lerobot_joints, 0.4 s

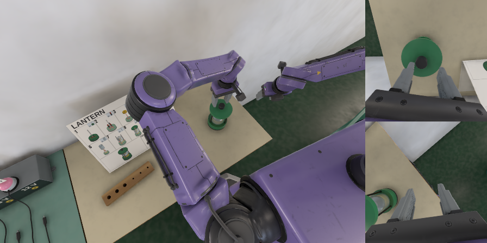R joints 106 62 61 137 37 92 73, 406 -215 180, 31 -12 -94, -36 -93 0, 49. L joints 110 14 64 96 86 80 -133, 456 -6 199, 0 0 -100, 7 100 0, 50. Torso joints 824. Base. Camera 120 299 814, 44 -16 -88, -39 -92 -3
{"right_j1.pos": 105.6, "right_j2.pos": 62.2, "right_j3.pos": 61.3, "right_j4.pos": 137.4, "right_j5.pos": 36.7, "right_j6.pos": 92.5, "right_j7.pos": 72.8, "right_grip.pos": 53, "left_j1.pos": 110.0, "left_j2.pos": 13.6, "left_j3.pos": 63.5, "left_j4.pos": 96.1, "left_j5.pos": 86.0, "left_j6.pos": 80.1, "left_j7.pos": -132.8, "left_grip.pos": 53, "t1.pos": 824.3, "forward.pos": 0.0, "left.pos": 0.0, "turn_left.pos": 0.0}

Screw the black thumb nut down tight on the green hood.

{"right_j1.pos": 105.6, "right_j2.pos": 62.3, "right_j3.pos": 61.2, "right_j4.pos": 137.5, "right_j5.pos": 36.6, "right_j6.pos": 92.4, "right_j7.pos": 72.8, "right_grip.pos": 53, "left_j1.pos": 112.5, "left_j2.pos": 26.3, "left_j3.pos": 59.6, "left_j4.pos": 97.1, "left_j5.pos": 88.9, "left_j6.pos": 84.8, "left_j7.pos": -148.5, "left_grip.pos": 53, "t1.pos": 824.4, "forward.pos": 0.0, "left.pos": 0.0, "turn_left.pos": 0.0}
